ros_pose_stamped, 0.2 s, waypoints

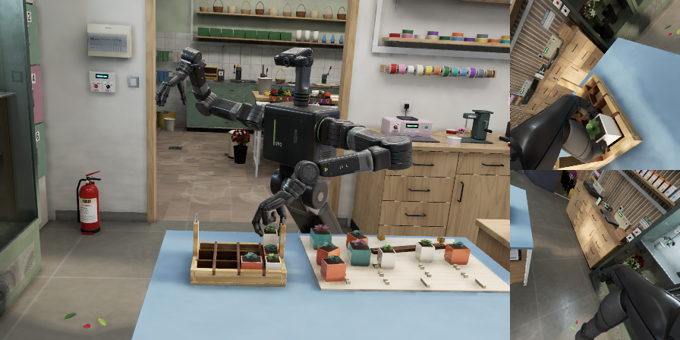R 325 -438 410, 0 0 -100, 100 0 0, 96, tips 15 -12 123, 21 106 124, 4 106 125, -13 107 122, -28 104 102. L 486 309 100, 14 15 -98, -74 67 0, 40, tips 15 -19 124, 24 -74 126, 7 -74 125, -10 -42 58, -21 -41 52. Base. Camera 1499 1213 657, -69 -67 -26, -71 71 5
right_pose: {position: {x: 0.3251, y: -0.4383, z: 0.4099}, orientation: {x: 0.708, y: 0.706, z: 0.001, w: 0.001}}
right_gripper: {position: 0.0960}
right_thumb: {thumb_x: 0.0149, thumb_y: -0.0120, thumb_z: 0.1231}
right_index: {index_x: 0.0211, index_y: 0.1057, index_z: 0.1242}
right_middle: {middle_x: 0.0039, middle_y: 0.1063, middle_z: 0.1253}
right_ring: {ring_x: -0.0125, ring_y: 0.1067, ring_z: 0.1216}
right_little: {little_x: -0.0282, little_y: 0.1044, little_z: 0.1022}
left_pose: {position: {x: 0.4862, y: 0.3086, z: 0.0995}, orientation: {x: -0.402, y: 0.909, z: 0.041, w: 0.096}}
left_gripper: {position: 0.0403}
left_thumb: {thumb_x: 0.0150, thumb_y: -0.0187, thumb_z: 0.1242}
left_index: {index_x: 0.0240, index_y: -0.0739, index_z: 0.1255}
left_middle: {middle_x: 0.0066, middle_y: -0.0741, middle_z: 0.1253}
left_ring: {ring_x: -0.0100, ring_y: -0.0420, ring_z: 0.0575}
left_little: {little_x: -0.0215, little_y: -0.0411, little_z: 0.0524}
base: {forward: 0.0000, left: 0.0000, turn_left: 0.000}

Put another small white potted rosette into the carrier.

left_pose: {position: {x: 0.4868, y: 0.3091, z: 0.0930}, orientation: {x: -0.402, y: 0.909, z: 0.042, w: 0.096}}
left_gripper: {position: 0.0258}
left_thumb: {thumb_x: 0.0158, thumb_y: -0.0253, thumb_z: 0.1235}
left_index: {index_x: 0.0236, index_y: -0.0701, index_z: 0.1250}
left_middle: {middle_x: 0.0064, middle_y: -0.0709, middle_z: 0.1243}
left_ring: {ring_x: -0.0104, ring_y: -0.0414, ring_z: 0.0581}
left_little: {little_x: -0.0212, little_y: -0.0411, little_z: 0.0523}
